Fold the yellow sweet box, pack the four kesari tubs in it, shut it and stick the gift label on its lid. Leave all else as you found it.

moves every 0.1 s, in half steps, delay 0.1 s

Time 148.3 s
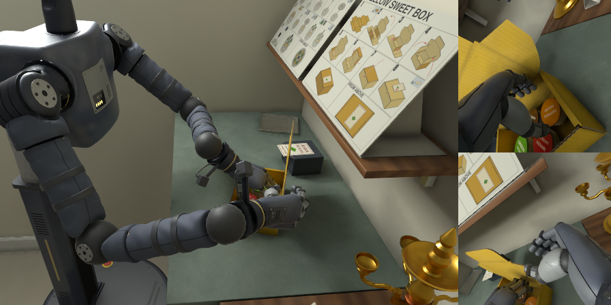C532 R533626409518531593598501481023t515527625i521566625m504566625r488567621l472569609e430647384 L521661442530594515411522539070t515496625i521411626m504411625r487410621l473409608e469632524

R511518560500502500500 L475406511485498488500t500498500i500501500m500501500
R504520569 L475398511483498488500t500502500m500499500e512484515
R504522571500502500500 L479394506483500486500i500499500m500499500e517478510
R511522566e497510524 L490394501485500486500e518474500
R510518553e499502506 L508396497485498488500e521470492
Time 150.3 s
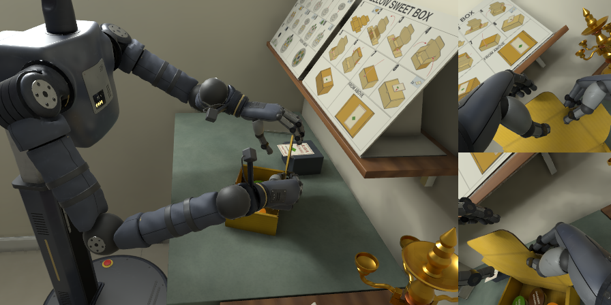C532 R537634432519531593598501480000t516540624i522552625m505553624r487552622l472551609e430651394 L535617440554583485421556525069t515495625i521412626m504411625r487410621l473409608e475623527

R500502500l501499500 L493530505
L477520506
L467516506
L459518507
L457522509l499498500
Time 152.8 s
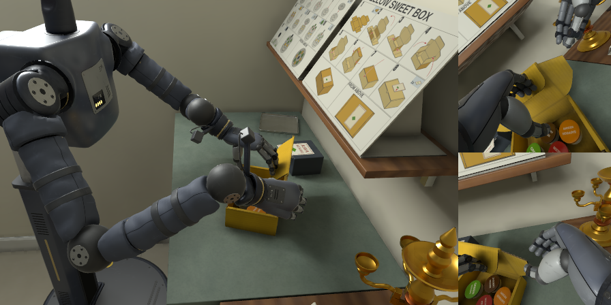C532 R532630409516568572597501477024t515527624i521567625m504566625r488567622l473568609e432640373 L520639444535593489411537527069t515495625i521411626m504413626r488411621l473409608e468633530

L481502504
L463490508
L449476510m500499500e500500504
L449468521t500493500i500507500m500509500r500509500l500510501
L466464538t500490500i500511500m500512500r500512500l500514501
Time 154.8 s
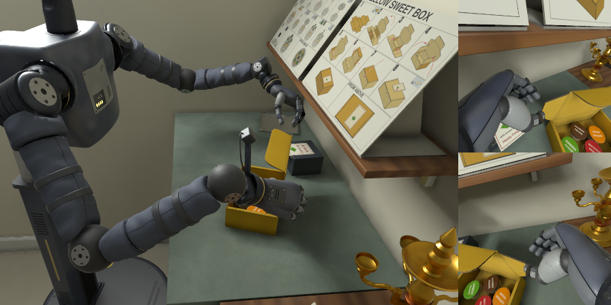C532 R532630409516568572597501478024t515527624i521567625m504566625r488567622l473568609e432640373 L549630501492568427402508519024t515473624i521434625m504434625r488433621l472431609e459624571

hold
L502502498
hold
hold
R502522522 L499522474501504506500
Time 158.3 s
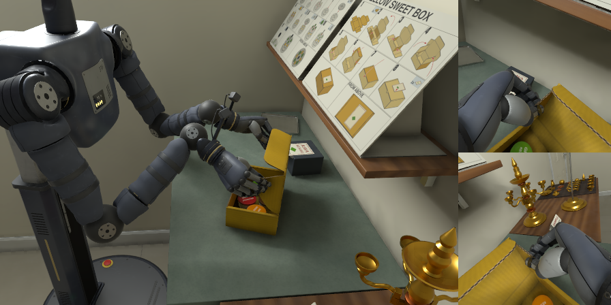C532 R524639432582556509515493401000t518539624i521553626m506550625r488545621l472548610e426656410 L535639482570556456443507418000t518461624i520446626m505450624r488456620l472451610e438655533

R488508521499506490500 L481510486497492490500
R476514517498498484500 L471516493496500485500
R468522517498496480500 L464524498494504481500
R466530516496494477500 L462530500494508479500t500468483
R466536516494492477500 L464536502494508477500
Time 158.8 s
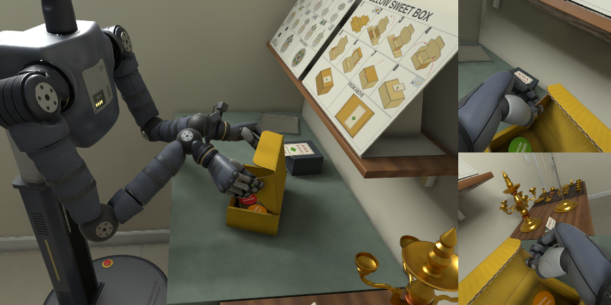C532 R517643434590543503509488401000t517539624i521553626m507551626r489543619l472548610e417658408 L529643483580543457448512415000t517460623i520446626m505449625r488457619l472451610e428659536

R468538515494490477500 L466540500494508477500e447506544
R471540511494488479500 L470542501496510479500
R477538509494488483500e472502463 L476538499498512484500
R485534508495490489500t500533482r500501500 L482534498499512488500
R491524507497490494500 L490526497501510492500
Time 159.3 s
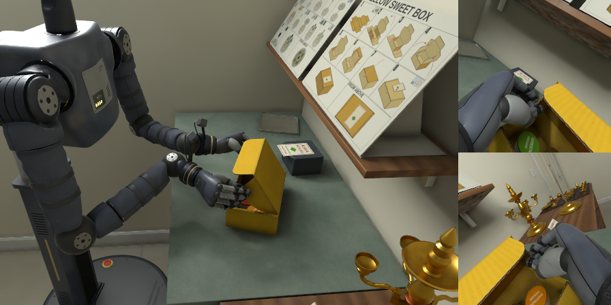C532 R511650435596526506512480403000t517539624i521553626m507551626r489543619l472548610e408660400 L522651485584526452447520418000t517460623i520446626m505449625r488458619l472451610e417659546

L495516493
R501508508m498488494
hold
hold
Ri498477489m502493496r499501500
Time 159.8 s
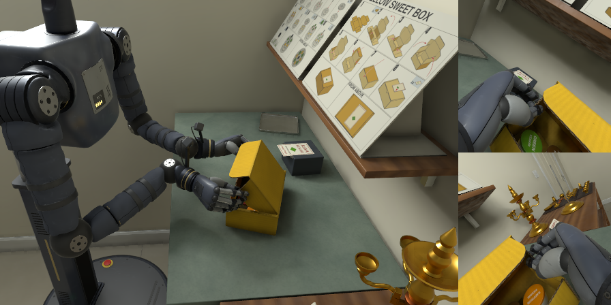C532 R510651435597524508513479403000t516539624i521553626m502549625r489543619l472548610e407660398 L522652485584524451446521418000t517460623i520446626m505449625r488458619l472451610e416659547

Rt499529486i498479490 Lt500468483i499523489
Rt499514495i499490497m501497499r500501500
Rt500499500i499500500m499500500r501500500
Rt500499500i499501500m499501500r501501500l500502500 Li498525488
Rt499498499i500502499m499503499r500503500l500504500
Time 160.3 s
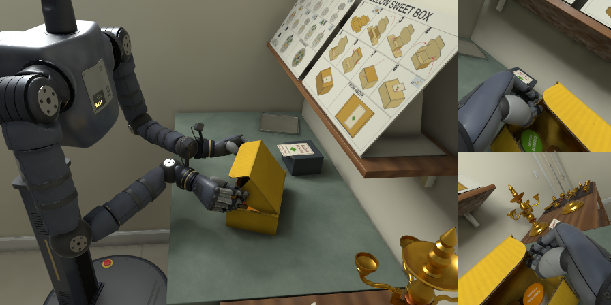C532 R510652435597524509514480403001t517537624i521557627m502550626r489545619l473549610e407660398 L522652485584524451446521418000t516460623i521446626m505449625r488458619l472451610e416659547

Rt499497499i500502499m499504499r500504500l500505500
Rt499491500i500507499m499513500r499516503l498514501
Rt499490501i500510499m500510501r499513502l500512500
Rt499495501i500507498m501508500
Ri500504498m501504500r500508501l501506499
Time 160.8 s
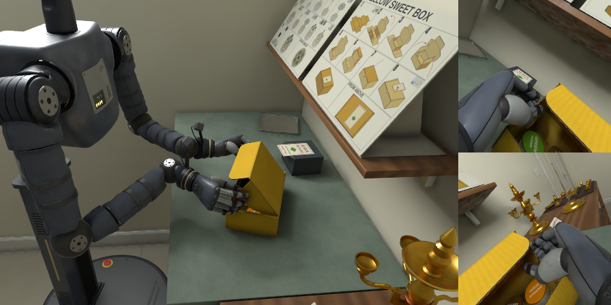C532 R510652436596525509515480403023t516528624i521569626m502563626r488559621l472563610e407660398 L522652485583524450445520419000t517461624i522446626m505449625r488458619l472451610e416659547

Ri500500498
R488498499i500499499m501502500
R470492497i500497500m502501500
R454488495i500496500l500501500
R446486494t500497500i500500501m501503500r499504500l500504500
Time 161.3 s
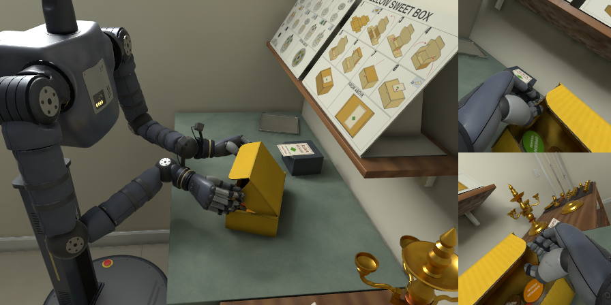C532 R504651435596525510515480403023t515528624i521567624m504566626r488565622l473567609e403660397 L522652485583524450445520419000t517461624i522447626m505450625r488458619l472451610e416659547

R443484504t500488500i500510501m500511500r500510500l500512500e467500490
R441482520t500485500i500513501m500513500r500511500l500514500e472502503
R451472545495492508500m500510500r500511500e482504514
R466460571488478517500r500507500
R489454579479462528500 Lt499468483i497523489
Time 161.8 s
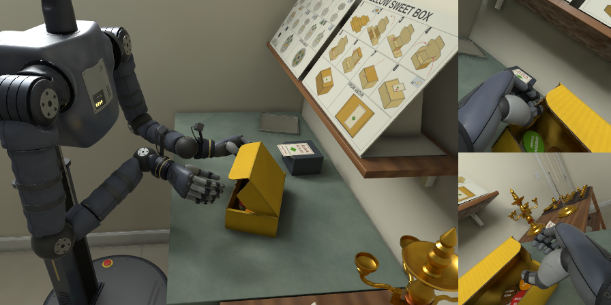C532 R491644445594532516524477406051t515514624i521580625m504580626r488579622l473582609e397661399 L522652484583524450445520419000t517461624i522447626m505450625r488458619l472451610e416659547

R511450578474452535500e552500518
R532448574471446539500e586494526
R548446574469444541500e613482537 Lt499468483i498524488
R563448567469444541500e634466543
R576450557469444541500e644446542
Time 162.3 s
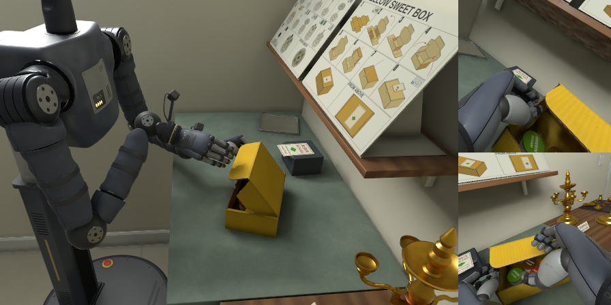C532 R499632466560568541573474437052t515513624i521580625m504580626r488581622l473582609e421657407 L521652484583524450445521419000t516461624i521447626m505450625r488458619l472451610e416659547

R588456542469444543500e644428530
R593464529469444543500e650398495
R586490508471446541500e630388450
R570518486474452537500e595394428
R545534479478460532500e557418438
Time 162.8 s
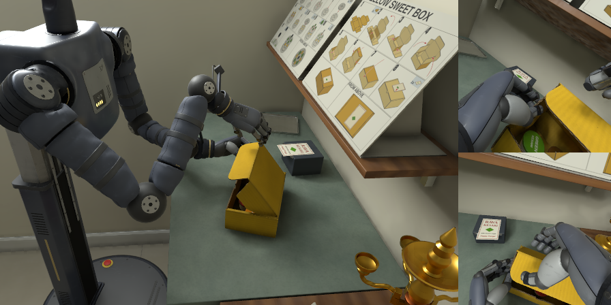C532 R519628472508593535599496487052t515513624i521580625m504580626r488581622l473582609e456632402 L522652484583524450445520419000t516461624i521447626m505450625r488458619l472451610e416659547

R522540486483470524500e533444459
R509532493490482515500e514472479
R504516496e505492492
Lm500507496
hold
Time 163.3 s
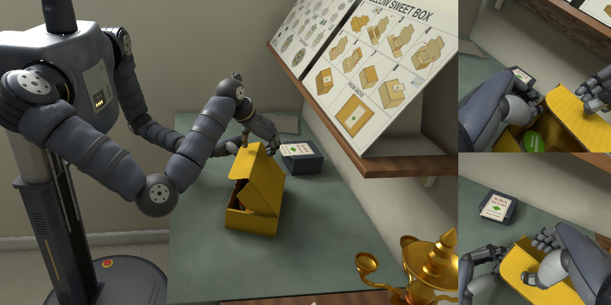C532 R521634470491596528600508502052t515513624i521580625m504580626r488581622l473582609e461625397 L521652484583524450445520419000t516461624i521447626m505450625r488458619l472451610e416659547

hold
hold
hold
R502502496
hold
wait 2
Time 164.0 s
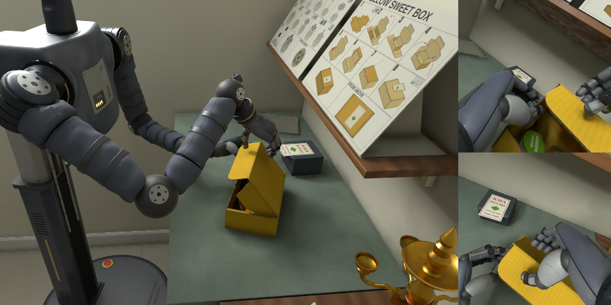C532 R521634470492596528600508502052t515513624i521580625m504580626r488581622l473582609e460625397 L522652484583524450445520419000t516461624i521447626m504450625r488458619l472451610e416659547

R503518490499502510500
R506534483500502518500 Lt498475489i498518492m500505498
R506532487 Lt499491497i499506498m500502499
R501520494 Lt500501500i500499500m500499500r500499500l500499500
R498512498t499501500 Lt500502500i500498500m500497500r500498500l500497500
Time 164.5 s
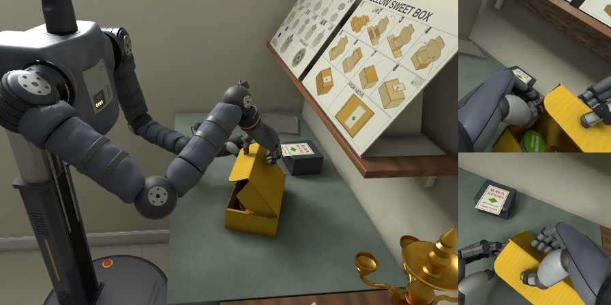C532 R522640467484595528599516501052t516513624i521580625m504580626r488581622l473582609e460626396 L521652484583524450445520419000t516463624i521446626m504449625r488457619l472450610e416659547

Rt498501500 L498502500t500502500i500497500m500496500r499496500l500496500
L485496508t500503500i500496500m500496500r499495500l500495500
R500502500 L470490521t499509500i500489499m500489500r499483502l500485500
R496508500499502494500t497501500 L453486541t499507500i500491499r499485502l500487500
R494516501499504488500 L445482558t499505500i500495500r500490501l500492500e452478565
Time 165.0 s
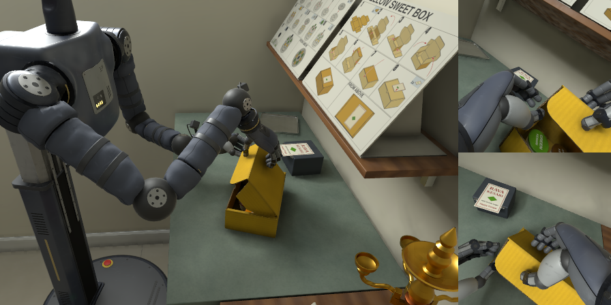C532 R521641467486595528599515500052t516513625i521580625m504580626r488581622l473582609e459627396 L515651489583525450444521419019t516471624i522436625m504438625r487442621l473436610e410658552

R492524501500506484500 L455478578t499500500i499500500r501493501l500497500e459466582
R490530501500506480500 L472478585e466460585
R488536499499508474500 L488488557
R486540498499508470500
R484540498499508470500
